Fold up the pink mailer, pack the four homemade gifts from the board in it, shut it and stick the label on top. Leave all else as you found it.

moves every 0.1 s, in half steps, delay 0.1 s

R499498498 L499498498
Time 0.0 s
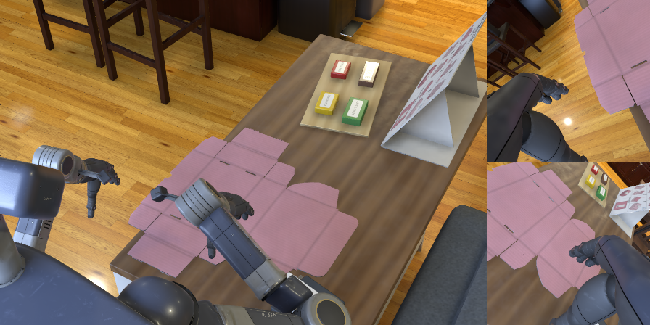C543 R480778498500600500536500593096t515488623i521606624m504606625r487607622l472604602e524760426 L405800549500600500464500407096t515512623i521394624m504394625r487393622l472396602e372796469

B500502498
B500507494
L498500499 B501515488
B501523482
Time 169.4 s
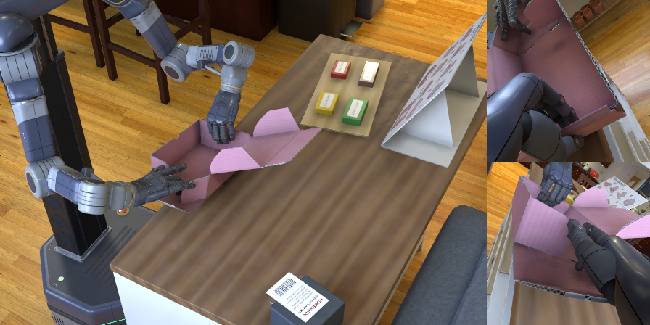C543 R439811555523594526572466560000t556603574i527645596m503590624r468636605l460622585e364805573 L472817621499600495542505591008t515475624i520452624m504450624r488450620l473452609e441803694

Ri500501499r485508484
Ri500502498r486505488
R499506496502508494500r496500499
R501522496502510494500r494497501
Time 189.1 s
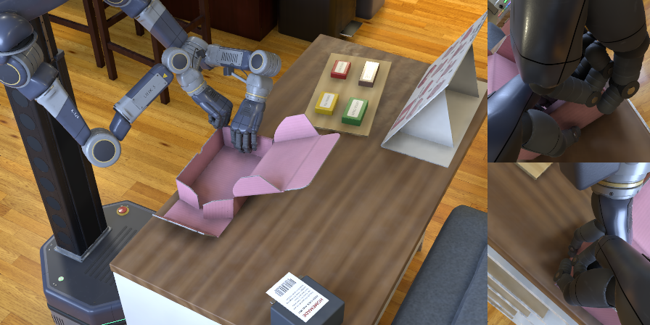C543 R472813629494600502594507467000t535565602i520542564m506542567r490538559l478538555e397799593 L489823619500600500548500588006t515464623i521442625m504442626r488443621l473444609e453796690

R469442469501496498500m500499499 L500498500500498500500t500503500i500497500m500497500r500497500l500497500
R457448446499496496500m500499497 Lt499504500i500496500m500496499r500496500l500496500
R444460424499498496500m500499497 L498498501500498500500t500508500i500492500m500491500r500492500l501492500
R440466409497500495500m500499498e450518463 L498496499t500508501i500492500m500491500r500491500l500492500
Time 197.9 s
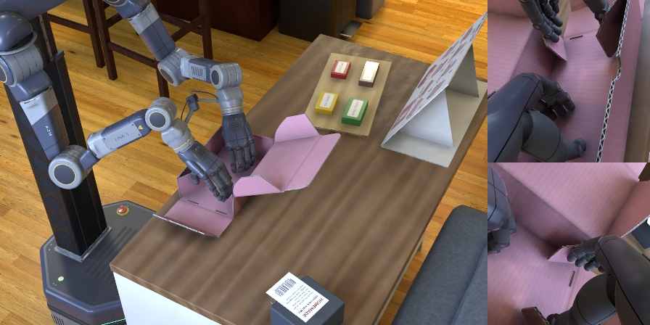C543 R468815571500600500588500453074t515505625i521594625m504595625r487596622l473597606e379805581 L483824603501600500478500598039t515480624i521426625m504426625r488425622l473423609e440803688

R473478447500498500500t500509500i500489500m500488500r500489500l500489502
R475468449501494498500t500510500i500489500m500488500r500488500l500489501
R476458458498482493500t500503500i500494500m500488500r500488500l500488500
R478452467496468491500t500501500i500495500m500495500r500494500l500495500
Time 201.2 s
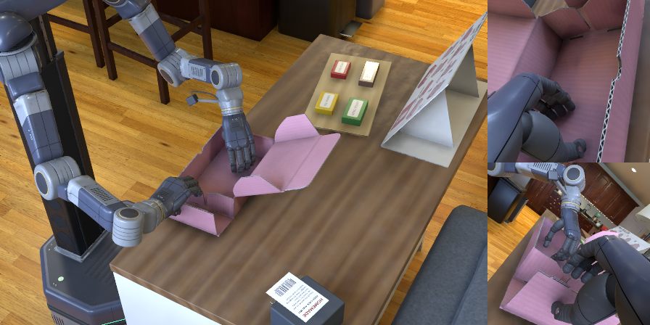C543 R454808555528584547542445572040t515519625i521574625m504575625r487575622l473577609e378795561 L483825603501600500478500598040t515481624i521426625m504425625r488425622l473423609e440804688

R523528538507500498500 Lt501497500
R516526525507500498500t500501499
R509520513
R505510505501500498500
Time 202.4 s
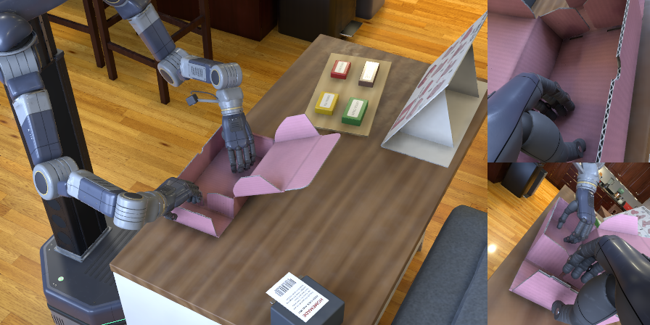C543 R449811548516595526548470582040t515520624i521574625m504575625r487575622l473577609e377791557 L483825603501600500478500598040t515481624i521426625m505425625r488425622l473423609e440804688

Lm499500500
hold
hold
Li500489500
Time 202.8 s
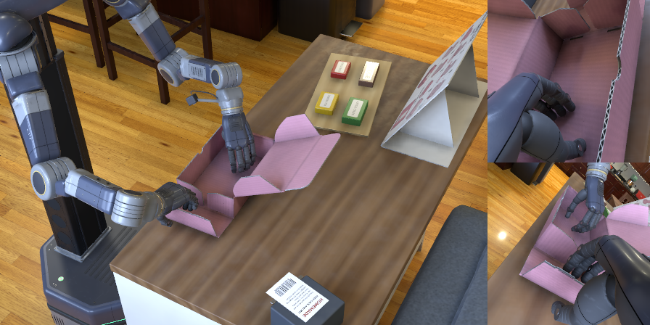C543 R448812545513597520549476584040t515519624i521574625m504575625r487575622l473577609e377791556 L483824603501600500478500598039t515480625i521426626m504425625r488425622l473423609e440804688

hold
R504502501 Lt502498499
hold
hold
hold
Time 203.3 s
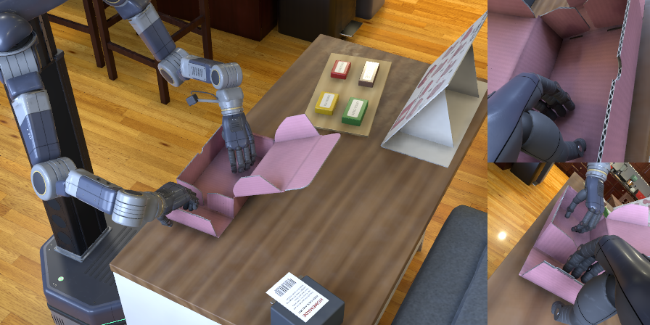C543 R448813545513597520549476584040t515519624i521574625m504575625r487575622l473577609e377791556 L483824603501600500478500598040t515481624i521426625m504425625r488425622l473423609e440804687

R505510505498500501500i500499500m500499500r500498500l500498500
R507520510495500505500t500504500i500495500m500495500r500495500l500495500
R507520510493500504500r500495500l500495500
R508516508495500503500i500495500m500495500r500495500l500495500
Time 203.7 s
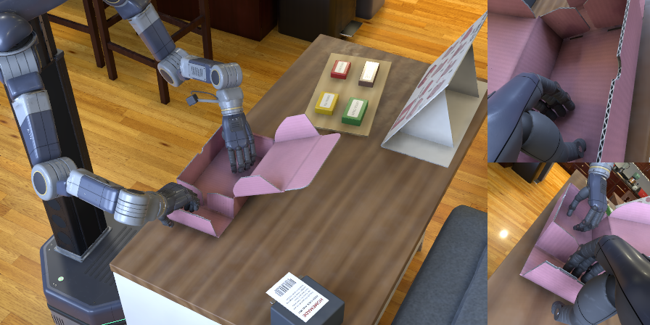C543 R449815547511598518549478584038t515520624i521573625m504573625r488573622l472575609e377792557 L483825603501600500478500598040t515481624i521425625m504425625r488425622l473423609e440804688

R505512505497500503500t500503500i500495500m500495500r500495500l500495500 Lt501497501m501501501
R503508503498500501500m500495500r500495500l500495500
Rt500503500i500495500m500495500r500495500l500495500
R502502501t500503500i500495500m500495500r500495500l500495500 L497534503
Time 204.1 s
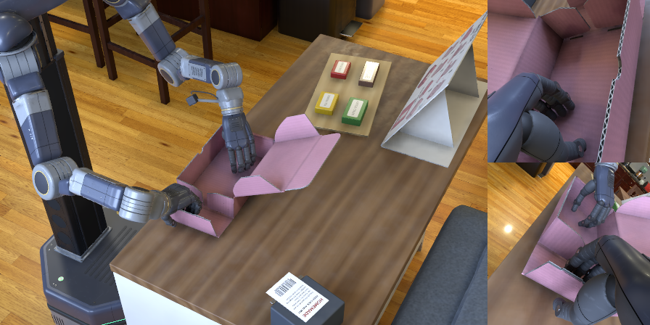C543 R450817548509598515550482585027t515524624i521566625m504566625r488567622l472569609e377792558 L483824603501600500478500598041t515481624i521424625m504426625r488425622l473423609e440804688

Rt500503500i500495500m500495500r500495500l500495500 Li500492501
Rt500503500i500495500m500495500r500494500l500495500
Rt500504500i500495500m500495500r500494500l500495500 Li500493501
Ri500495500m500495500r500494500l500495500
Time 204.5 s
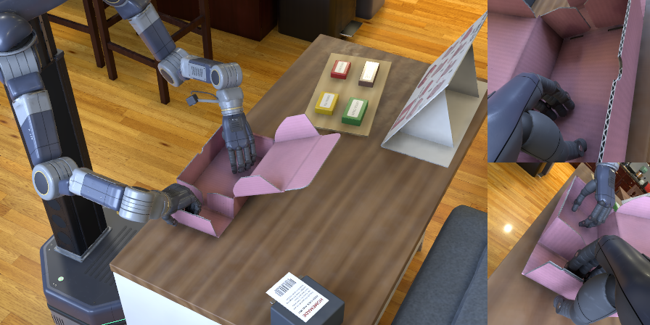C543 R450817548510598515550482585018t515527624i521561625m504560625r488560622l472562609e377792558 L483824603501600500478500598041t516481625i521424626m504426626r488425622l473423609e440803687

R501502498499500502500t500504500i500495500m500495500r500494500l500495500 Li500494501
Rt500504500i500495500m500495500r500495500l500495500 Lt500497499
R502500501t500504500i500495500m500495500l500495500 L497536503m499500500
R504498501t500504501i500496500 Li500494501
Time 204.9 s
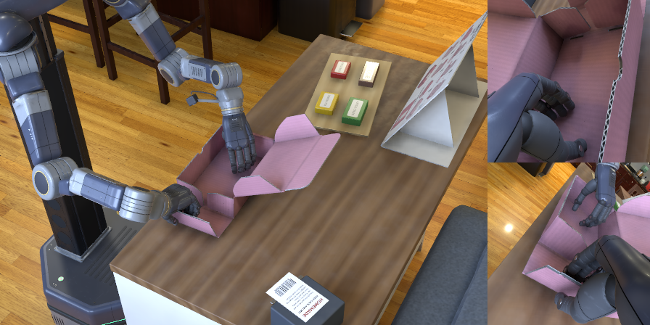C543 R450817548509598515550483585006t515532624i521554626m504553625r487552622l472555609e377792558 L483824603501600500478500598041t516481625i521424626m504426626r488425622l473423609e440804688

R505488505495500503500t500504501 L496536505i500494501m499499500
R509476513490500506500t500501500r500498500l501498500e502492494 Lt500496500
R514468523483500510500t501512495i500493497m500497498r500495500l501496500 Li500495501
R520464533478500512500t502523490i499488494m501494496 Lt499496500m500499500
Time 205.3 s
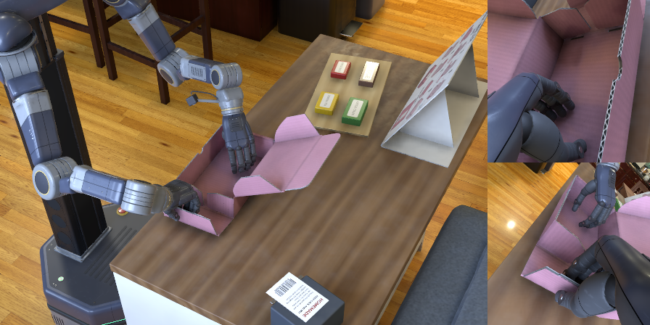C543 R450814549507599511550487586002t515534625i521551626m504551626r487551622l472552609e377791558 L483824603501600499478501598041t515482624i521425626m503426625r488425622l473423609e440804688

R526462542475500516500t503530486i498485493m501492496r501494497
R530464548472500517500r502493496l501498499 Lm501499500
R532472555475502516500l501497499 Lt500495500i500496501
R531480554477502514500r501495497
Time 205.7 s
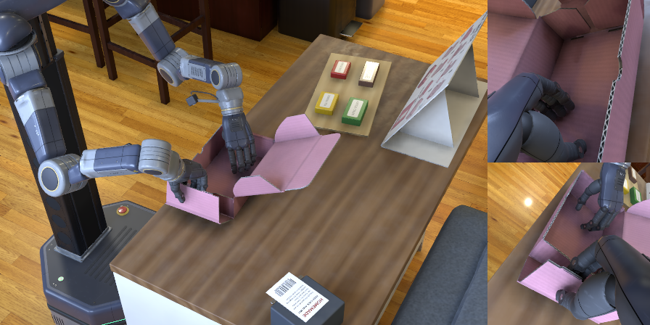C543 R455806558494599489550513586000t516535624i525547624m505548624r488549622l473551610e386787557 L483824603501600500478501598042t515482624i521425626m504425625r488425622l473423609e440803688

R521490537487500509500i495489495m500496498
Rt503531486
Ri497488494l502495498 Lt499495500
Li501497501
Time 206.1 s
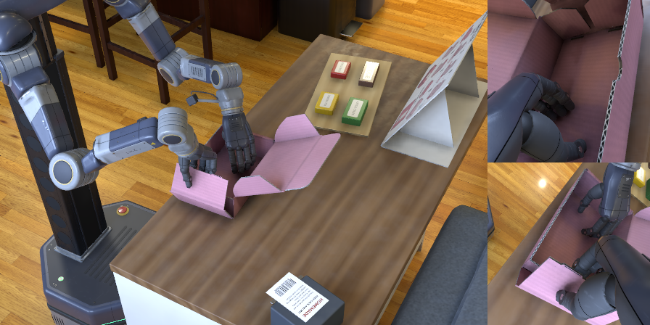C543 R458803564489597480548523584000t515535624i517547624m505548624r487549622l472552610e390784558 L483824603501600500478501598041t515481624i521424626m504425625r488425622l473423609e440803688

Rt504527489i502489495r501495498l502496499 Lt500495500
Rt502514496i502494498m500498499r501498499l501498499 Lt500494500
Rt500499500i500500501m500501500r500501500l499500500
Rt500499500i499502500m500502500r500502500l500502500 Li500498500
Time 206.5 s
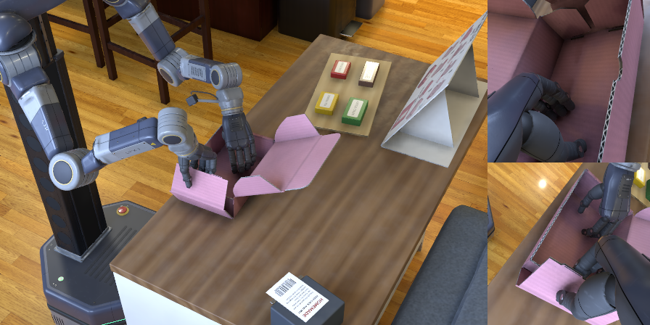C543 R458803564489597480548523585000t515534624i517547624m505549625r487549622l472552610e390784558 L483824603501600500478500597041t515481625i521425626m504425625r488425622l473423609e440803688

Rt500498499i499500499m500503500r500503500 Lt499494499
Rt500499499i499503500m500504500r500504500l500505500
Rt500495499i499517500m500514502r500511500l499512500 Li500499500
Rt500487499i500526500m500516500r500523501l499519499
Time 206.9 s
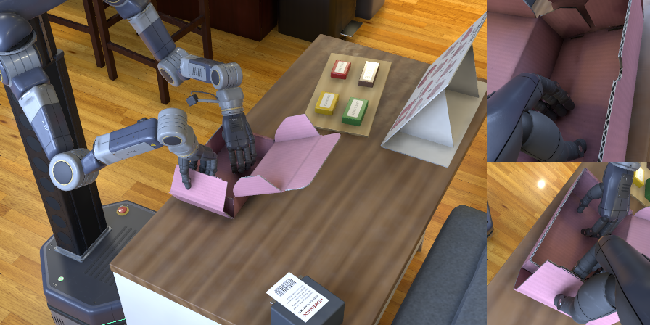C543 R458804564489597481549522584005t515529624i518546624m505552624r487552622l472555610e389785558 L483824603501600500478500598041t515481624i521424625m504425625r488425622l473423609e440803688

Rt500478499i500531499m500525501r500525500l500524499 Li500500501m499500500
Rt501470498i501524501m500523500r500524499l500524499
Rt501470498i501525501m500523500r500524499l500521498
Rt501483500i501527500m500525500r501520500l500521493
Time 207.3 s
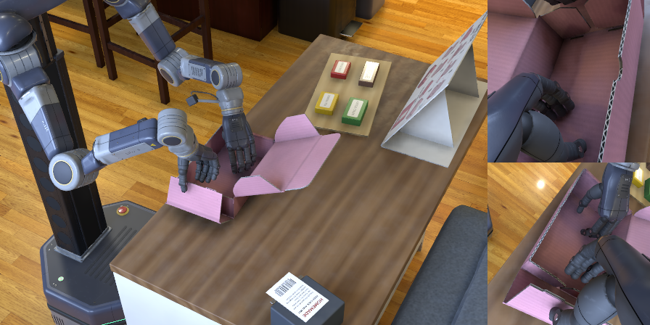C543 R458803564489598481549522584065t515501623i518581625m504582626r487583622l471586610e389785558 L483824603501600500478500598041t515481624i521424625m504425625r488425622l473423609e440803688

Rt501492500i503521499m500521499r500520499l501513494 Li500501500
Rt500499500l501510495 Lt499493499m501500500
Rt499499500i502503499l501503499
Rr500502500l500501500 Li500501501
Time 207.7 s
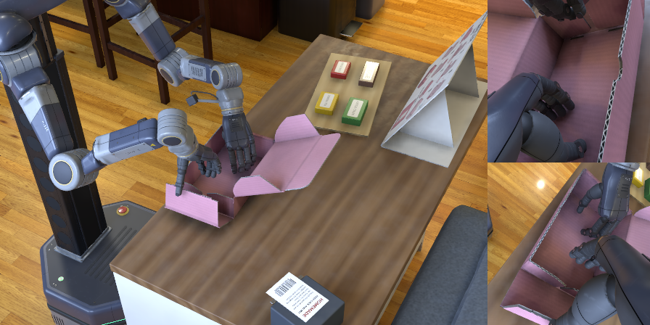C543 R458804564489598481549522584096t516489623i520605624m504604625r487605622l472602603e389785558 L483825603501600500478500598041t515481624i521424625m504425625r488425622l473423609e440803688

Rl500501500 Lt499495500i500500501
Lt500493499i500502500m500501500
Lt500489499i500504500m500502500
hold
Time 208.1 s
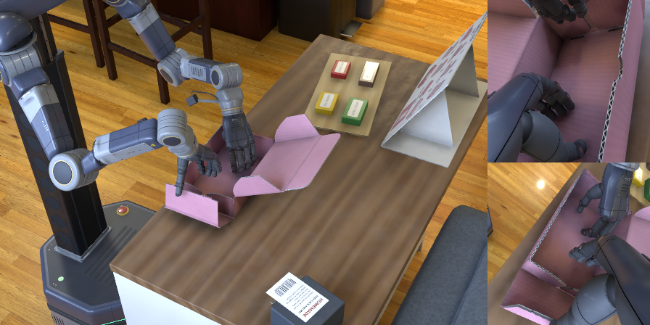C543 R458804564489598481549522584096t515488623i521604625m504606625r487607621l472604602e389785558 L483825603501600500478500598041t515482624i521425625m504426625r488425622l473423609e440803688

Li500505500m500502500
hold
Lt500491499i500504500
Lt500493499m500499500
Lt500494499i500503500
Lt500495500i500502500
Lt500494500i500502500
Lt500491499i500504500
Lt500490499m500501500
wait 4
Lt500491499i500504500
Lt500492499m500499500
Li500503500
hold
hold
Lt500491499i500504500
Lt500490499
hold
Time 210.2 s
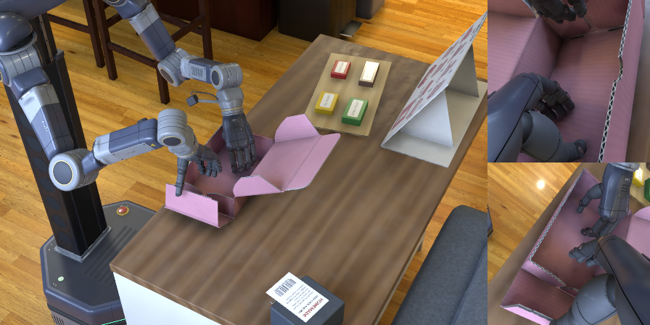C543 R458804564489598481549522584096t515488623i521604625m504606625r487607621l472604602e389785558 L483825603501600500478500598041t515482624i521425625m504427625r488425622l473423609e440803687

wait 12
R496500486523500486500
R487500473547500472500
R482504466555500468500
R486510469555500468500
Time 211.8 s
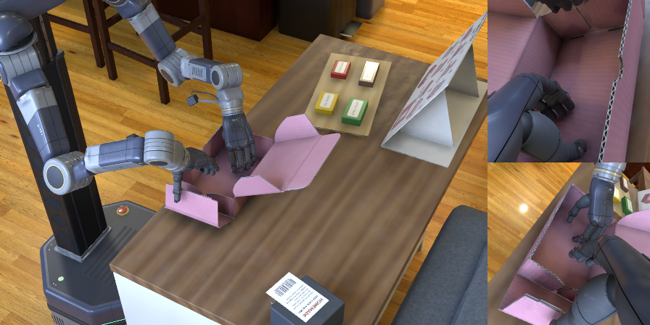C543 R457804562503600504550495586096t515488623i521604625m504606625r487607621l472604602e385788558 L483825603501600500478500598041t515482624i521425625m504427625r488425622l473423609e440803687

R489518474557500468500
R489524478555500468500
R493528488555500468500
R500526500550500470500
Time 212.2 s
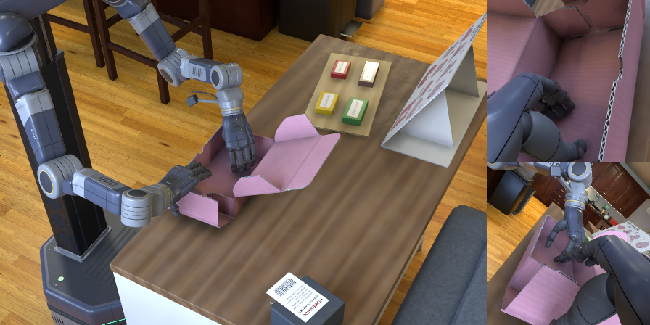C543 R455807558527585545543448574096t515488623i521604625m504606625r487607621l472604602e379794561 L483825603501600500478500598041t515482624i521425625m504427625r488425622l473423609e440803688

R510510517530500483500
R517492528510500494500
R520482533502500499500
R519480535502500501500
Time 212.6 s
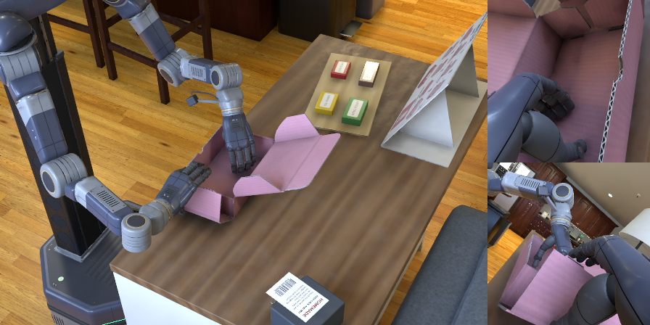C543 R457807562536571560536430562096t515486622i521604625m504606625r487607621l472604602e380796565 L483825603501600500478500598041t515482624i521425625m504427625r488425622l473423609e440803688

R519480535t500503501
R519482535502500499500e500506508
R519488535t500504501
R520494533504500499500
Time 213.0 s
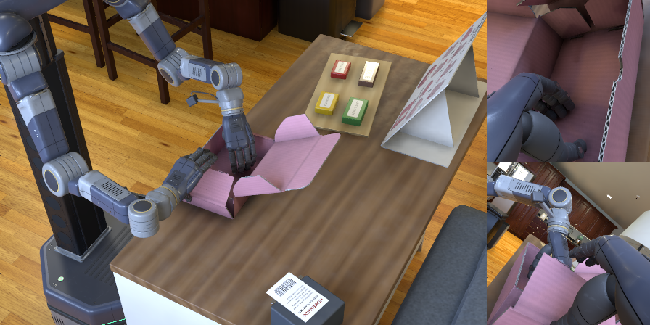C543 R461802570536570561535429561096t515486622i521604625m504606625r487607621l472604602e380798568 L483825603501600500478500598041t515482624i521425625m504427625r488425622l473423609e440803687

R514498523
Rt501504501
R501502502501500498500
hold
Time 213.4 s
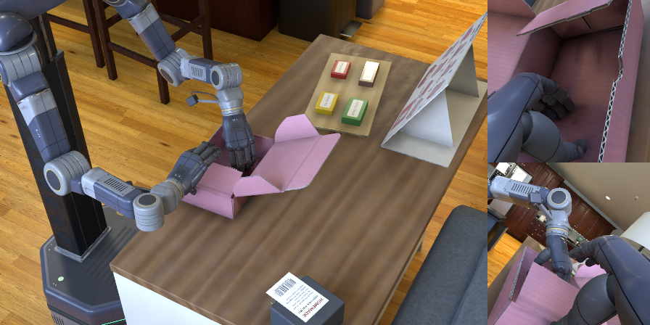C543 R463802573536570562535428560096t515488623i521604625m504606625r487607621l472604602e380798569 L483825603501600500478500598041t515482624i521425625m504427625r488425622l473423609e440803687

hold
R502500501
Rt501503501
Rt500507502i500498500m500497500r500498500l500499501
R502502501i500490500m500489500r500490500l500493504
R502504501t500506501i500489500m500487500r500488500l500491505
R502506499t500505501i501491499m500487500r500488500l500491504
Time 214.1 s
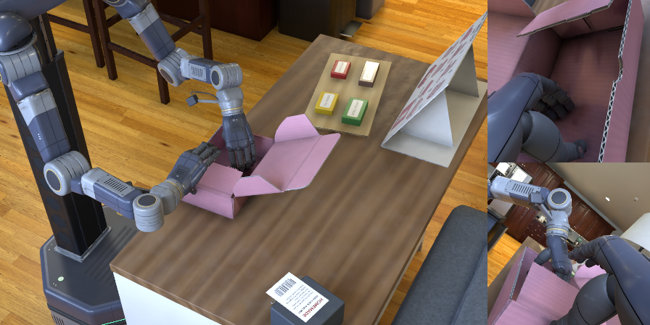C543 R463802573537569562535428560093t515489623i520596626m504599625r487600622l472600604e380798569 L483825603501600500478500598041t515482624i521425625m504427625r488425622l473423609e440803687

R501506498499498502500i501490499m500487500r500488500l500490504
R501506498i500488500m500488500r500488500l500491502
R501508498t500510502i500498500m500501500r500494500
R501508496t500511502i500502500m500504500l500498500
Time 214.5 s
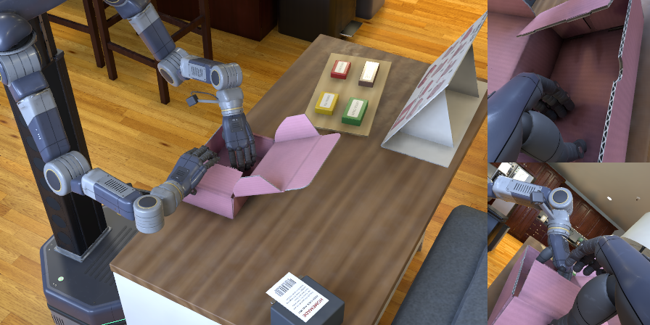C543 R463803572536570562535428561075t515493624i521583625m504583625r487585622l473588609e381798569 L483825603501600500478500598041t515482624i521425625m504427625r488425622l473423609e440803687

R501506496500500500500t500514501i500499500m500501500r500497500l500497500
R502506499
R502506499498498499500l500497500
R502504499i500499500
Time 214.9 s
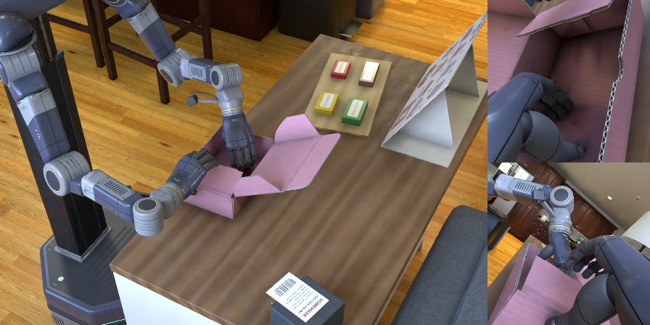C543 R462804571535570562535429561069t515500625i521583625m504585625r488582622l473584609e381798568 L483825603501600500478500597041t515482624i521425625m504427625r488425622l473423609e440803687

R502504499t500508500i500498500m500498500r500499500l500499500
R502506499498500501500t500508500m500497500r500497500l500497500
R504506501495500505500t499508500i500497500r500496500l500497500
R504506501492498506500t499508500i500497500m500497500r500496500l500496500
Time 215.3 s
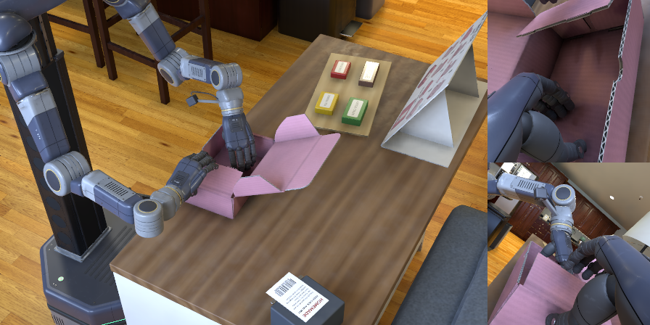C543 R462806570534572560535431563062t516505624i521581625m504583625r488580622l473582609e381797567 L483825603501600500478500597041t515482624i521425625m504427625r488425622l473423609e440803687

R504506501490498506500t499508500i500496500m500496500r500496500l500496500
R504508501491500504500t499508500i500496500r500496500l500496500
R504508501491500504500t499507500i500496500m500496500r500496500l500496500
R505508504486498506500t499508500i500496500m500496500r500496500l500496500
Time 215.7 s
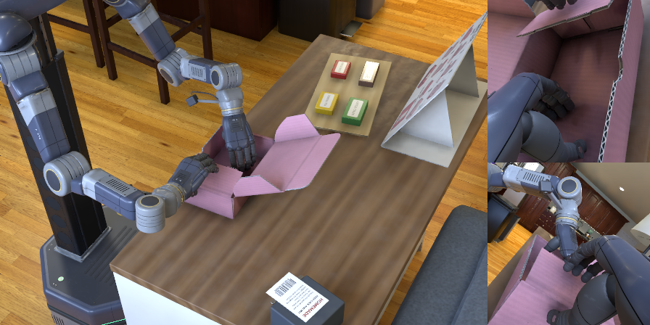C543 R462807570531577556537436567054t516509625i521577625m505579625r488575622l473577609e381797567 L483825603501600500478500597041t515482624i521425625m504427625r488425622l473423609e440803687

R507508506480498511500t499503500i500504500m499501500r500501500l500501500
R508510508478500512500t498503500r500507500l500506500
R510510509476500512500t498503500
R508510508475500514500t498504500m500502500l500505500
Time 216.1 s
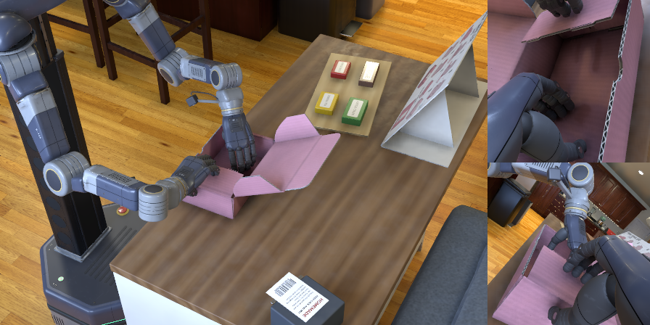C543 R462809570525586545540448575051t516512625i521578625m504578625r488575622l473577609e381796566 L483825603501600500478500597041t515482624i521425625m504427625r488425622l473423609e440803687

R508510508477500514500
R508512508478500512500t498504499
R508514508476500512500t498504499
R508514508475500514500t499505499
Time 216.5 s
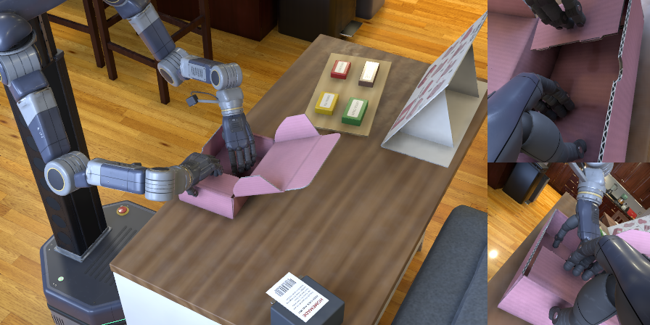C543 R463811571515595527545470584052t515513624i521579625m504580625r488580622l473582609e383794565 L483825603501600500478500597041t515482624i521425625m504427625r488425622l473423609e440803687

R508514508475500514500t499505500
R508516508476500512500
R508516508476500512500
R507512506483500510500t500506500m501500501
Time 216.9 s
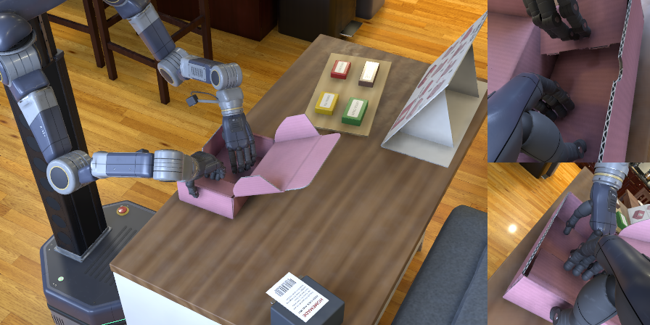C543 R464814572505600508547490588052t514513624i521579625m504580625r488580622l473582609e386793564 L483825603501600500478500597041t515482624i521425625m504427625r488425622l473423609e440803687

Rm501499501
hold
Rt500507500m500499500
Rt500505500i500498500r500498500l500498500
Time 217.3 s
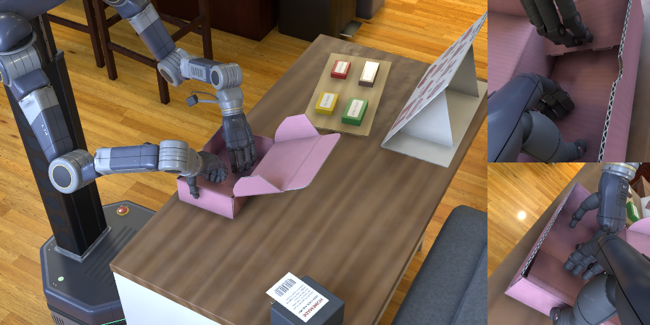C543 R464815572502600503548496588052t514513624i521579625m505580626r488580622l473582609e386792564 L483825603501600500478500597041t515482624i521425625m504427625r488425622l473423609e440803687

R501506498t500502500i500495500r500495500l500495500
R500510494t501501500
R498512491499500502500t501503500i500499500r500496500l499496500
R498510491t501508499i500498499m500497499
R498510491t500508499i500496499r500498500l500498500
